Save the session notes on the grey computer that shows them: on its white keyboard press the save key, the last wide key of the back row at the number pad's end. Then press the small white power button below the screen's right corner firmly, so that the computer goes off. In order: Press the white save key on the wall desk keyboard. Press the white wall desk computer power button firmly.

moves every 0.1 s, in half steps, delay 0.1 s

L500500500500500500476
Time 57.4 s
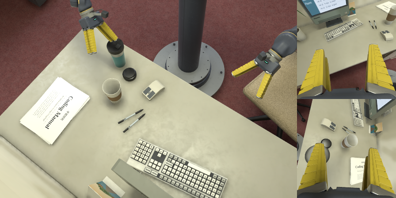C565 R430816459535567435443461428110e377790576 L581818406434550444438505578110e687750477

L499508512502502504500
L495522529504508508500
L477536546509514512500
L456546557510516516500
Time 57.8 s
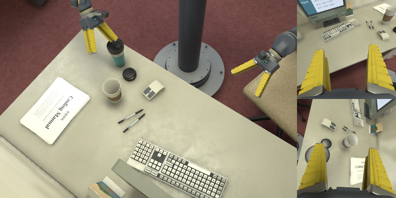C565 R430816459535567435443461428110e377790576 L580821410430548448441501580109e687750477

L438548556512516517500
L427544547512516517500
L418536537512514514500
L414534535511512511500
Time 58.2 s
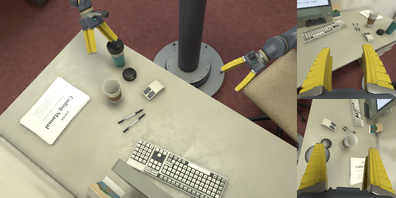C565 R430816459535567435443461428110e377790576 L565831421419543461451486586086e685765477

L413532531509510507500
L411532529509506505500e452564457
L411532526508502499500e446562455
L411532526507500495500
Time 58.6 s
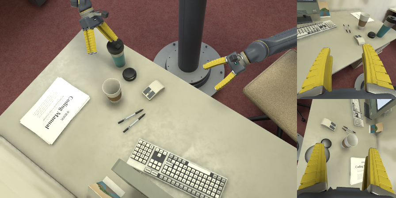C565 R430816459535568435443461428110e377790576 L546838428414541469457477588086e675780468

L409530522505498491500
L409530522504494488500
L411530522504490482500
L413532521502488478500
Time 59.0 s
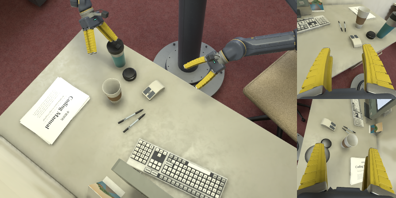C565 R430816459535568435443461428110e377790576 L526845434419548468453478585086e660794458

L411534522501488476500
L412534525501486473500
L419534523501484470500
L424534522499484469500
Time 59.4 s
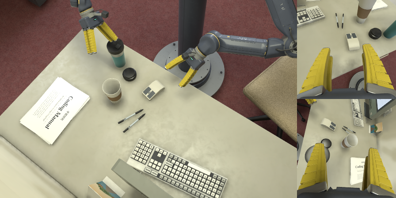C565 R430816459535568435443460428110e377790576 L506853439432562461442487580086e635809450

L438528520498488473500
L454520517498490480500
L473512509500492487500
L490506503
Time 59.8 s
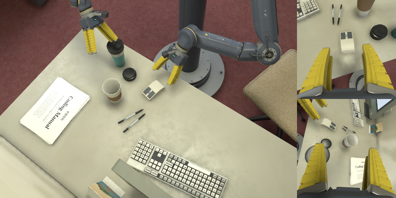C565 R430816459535568435443461428110e377790576 L494858443448572455434499575086e610821449

hold
hold
L497504498
L487528490
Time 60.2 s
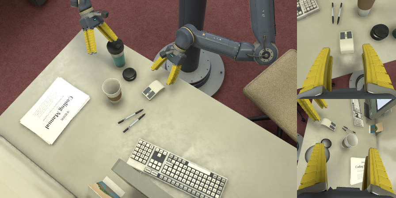C565 R430816459535567435443461428110e377790576 L493859443449573455433500574086e607822450

L478552480e485512509
L474560475
L477554477
L484540485
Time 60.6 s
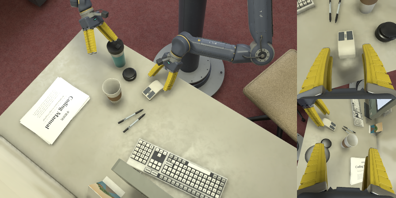C565 R430816459535567435443461428110e377790576 L489869439450573455433500574086e604824451

L490526490
L497512495
hold
hold
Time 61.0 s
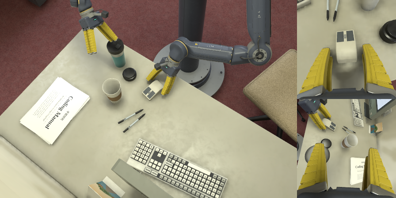C565 R430816459535567435443460428110e377790576 L487874437449573455433500575086e602825451

L500500500498502499460
L500500500498502499460
L500500500500500500460
hold
L500500500500500500460
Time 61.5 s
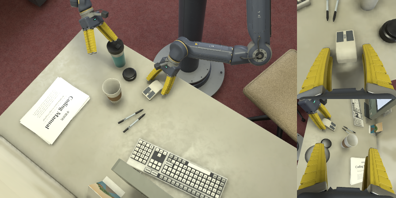C565 R430816459535567435443461428110e377790576 L487874437449573455434501575084e602824451

L500500500500500500460
L500500500500500500460
L500500500500500500490
L500502500500500500490
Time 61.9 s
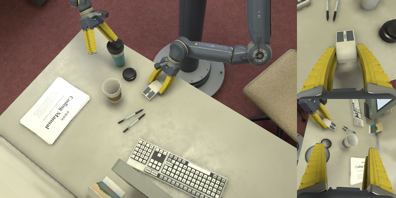C565 R430816459535567435443461428110e377790576 L487874437449573455434500575058e602824451

L500502500500500500490
L501494493502500501490
L500480480
L498462460
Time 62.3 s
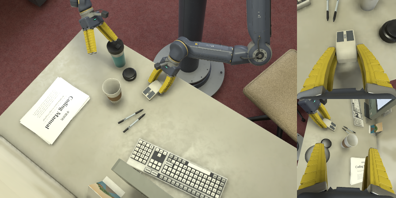C565 R430816459535567435443461428110e377790576 L487874437449573455434500575057e602824451

L498452440503498500500
L500452426
L499460418503498500500
L497468414504498501500
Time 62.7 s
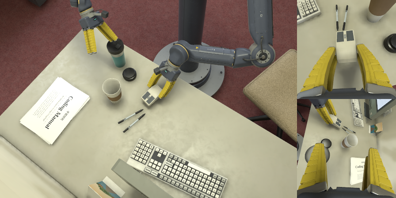C565 R430816459535567435443461428110e377790576 L486865425449574455433499574057e602816443

L498474412504498501500
L498478412504496501500
L498482412507496501500
L496486411508496499500
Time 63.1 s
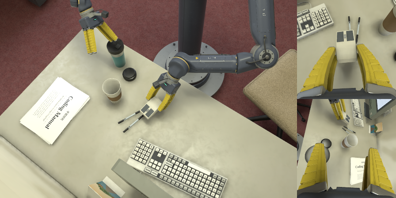C565 R430816459535568435443460428110e377790576 L486859406450575457431496573057e601806435

L496488411508494499500e476468476
L496490411508492499500e470472479
L498492409510492497500e466468478
L498492409511492499500
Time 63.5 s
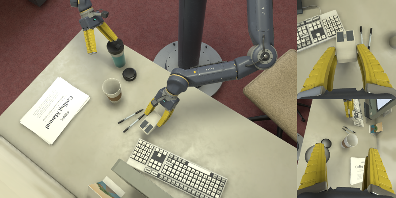C565 R430816459535568435443460428110e377790576 L484857386453579460428492569057e595798429

L496494411511492499500
L498494415512490497500
L499494420511490496500
L499494433510492497500
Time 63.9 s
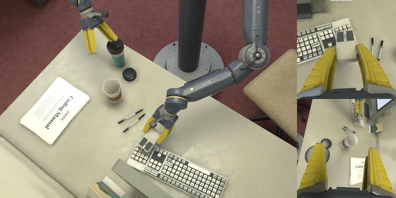C565 R430816459535568435443461428110e377790576 L483855366456583465424487563057e584791425

L498494448507494498500
L498496468503496500500
L500498487500498500500
hold
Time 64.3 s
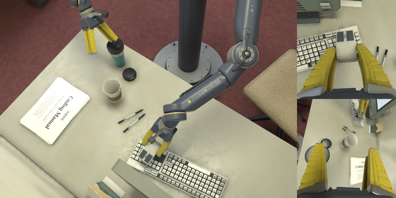C565 R430816459535568435443461428110e377790576 L483854354459586469421484559057e574787424

hold
hold
L493520487
L489538476
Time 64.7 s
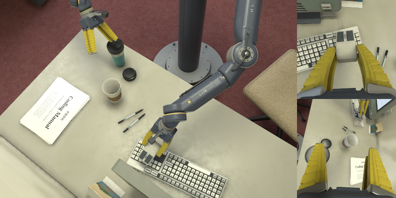C565 R430816459535567435443460428110e377790576 L483855353459586468421484559057e574787424

L490538484
L498528493
L500522497
L497518500
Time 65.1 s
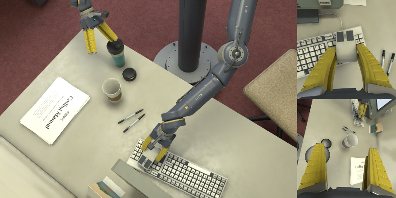C565 R430816459535568435443461428110e377790576 L481862350459586469421484559057e565789427

L499510502
L502504501
L503488500
L503472500501500498500
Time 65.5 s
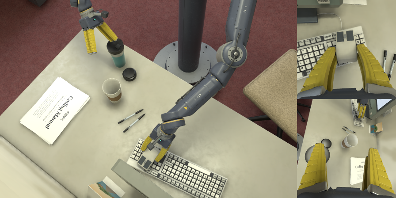C565 R430816459535567435443461428110e377790576 L481863350459585468421484559057e565791428

L503462500490500500500
L500460500479502501500
L502466494473502502500
L502472484472502503500
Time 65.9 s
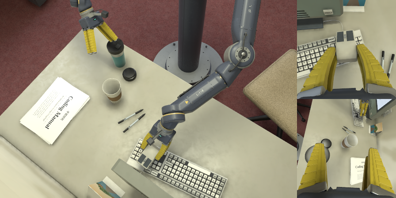C565 R430816459535567435443460428110e377790576 L481855350459581459421491561057e571789426

L504480475472504503500
L505486471473504502500
L502492481483502502500
hold
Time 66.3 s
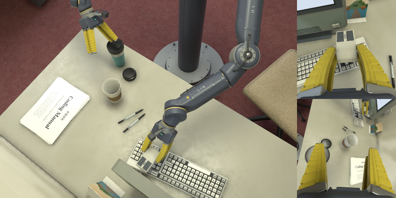C565 R430816459535567435443461428110e377790576 L482852345456571445423501564057e577790425

hold
hold
hold
hold
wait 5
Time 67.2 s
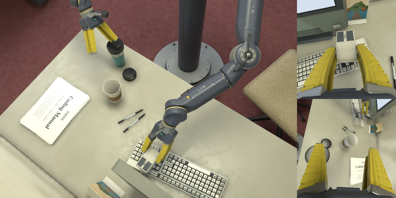C565 R430816459535567435443461428110e377790576 L482851345456571445423502564057e577790426

hold
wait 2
L490500484
L482502471
L481502475
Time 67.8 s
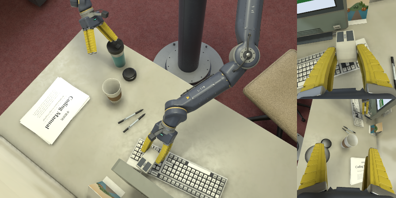C565 R430816459535567435443460428110e377790576 L481851343456571445423502564057e575790426

L488500483
L491498485
L491500488
L493500492
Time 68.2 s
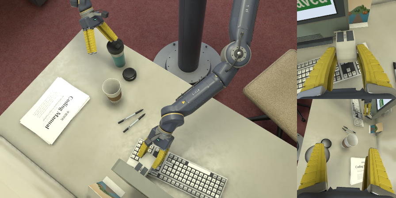C565 R430816459535568435443461428110e377790576 L478852339456571445423501564057e567788426

L495500493
hold
hold
L505500504
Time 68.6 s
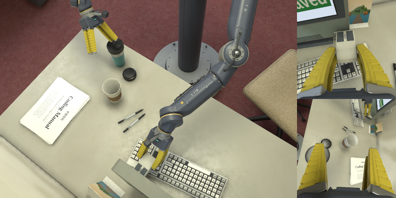C565 R430816459535567435443460428110e377790576 L478852338457571445422502563057e566788426

L511500519
L514500544500500500500
L512498565501500498500
L510498581502502497500
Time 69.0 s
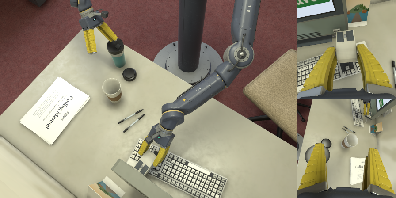C565 R430816459535567435443461428110e377790576 L479852343456571444423502563057e573790426

L509502596505504497500
L508504600505504497500
L507506602504504495500
L504508602
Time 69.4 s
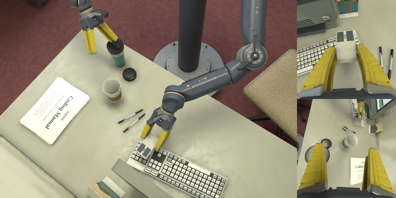C565 R430816459536567435443461428110e377790576 L482852363457573447424502565057e586794427

L504510602502504497500
L505510601
L502512601503504500500
L499514601503506500500
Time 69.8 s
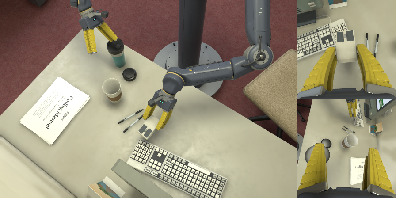C565 R430816459536567435443461428110e377790576 L483853385457574448425503567057e593800430

L502516598
L503518599500506500500
L502520601499506502500
L502524598500506503500
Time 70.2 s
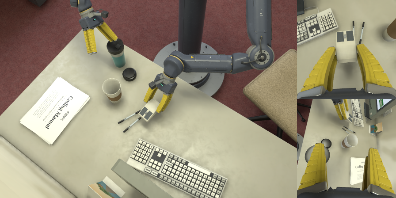C565 R430816459536567435443461428110e377790576 L484857407455575451428503570057e596807435

L503526596500506503500
L505528588499506504500
L507530579499506504500
L506530561500506503500
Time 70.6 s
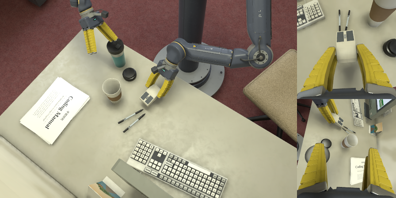C565 R430816459535567435443461428110e377790576 L485862427451573452431501573057e599815442

L505528542499504502500
L503534522
L502538507
L500532500
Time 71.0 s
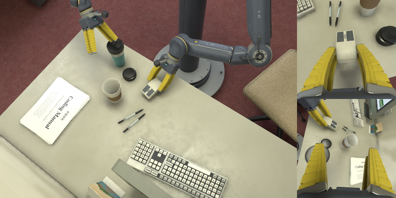C565 R430816459535567435443461428110e377790576 L486869437449572453433501574057e601821447

L500522500
L502510501
hold
L500502500
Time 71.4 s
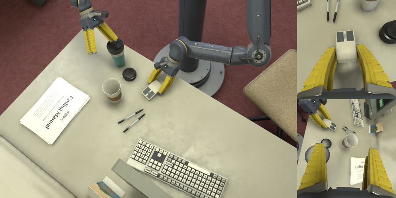C565 R430816459535567435443461428110e377790576 L486874437449572453433501574057e601822449

hold
L500502500500500500524
hold
hold
hold
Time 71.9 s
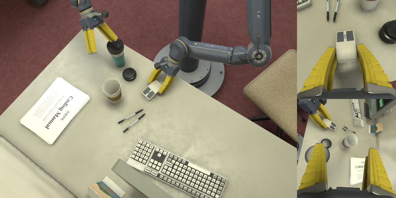C565 R430816459535567435443461428110e377790576 L486874438449572454433501574061e601822449

hold
hold
L500496500
L503478502
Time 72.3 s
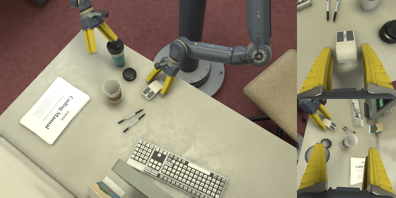C565 R430816459535567435443461428110e377790576 L486874438449572453433501574080e601822449

L506456505
L509434507
L511418511500500500529
L520412520
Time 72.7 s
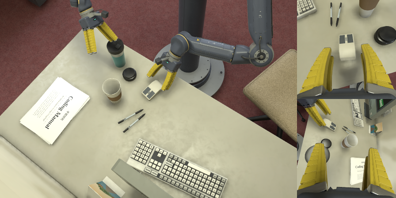C565 R430816459535567435443461428110e377790576 L488863439449572453433501574080e602820447

L527416527
L527434524
L519456518
L510476510
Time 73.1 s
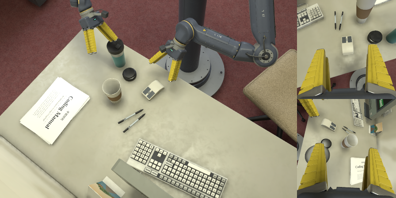C565 R430816459535567435443461428110e377790576 L494847444448572454433500575109e605817444

hold
hold
hold
hold
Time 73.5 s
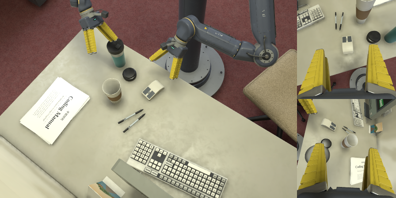C565 R430816459535567435443461428110e377790576 L494845445449572453433501574110e605816444

hold
hold
hold
hold
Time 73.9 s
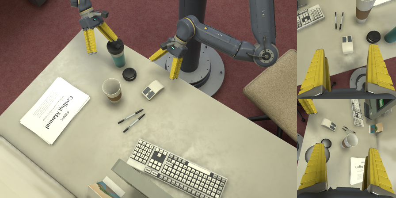C565 R430816459535567435443461428110e377790576 L494845445449572453433501574110e605816444

hold
hold
hold
hold
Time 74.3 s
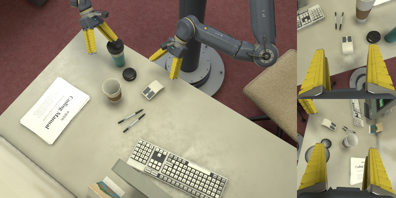C565 R430816459535567435443461428110e377790576 L494845445449572453433501574110e605816444

done
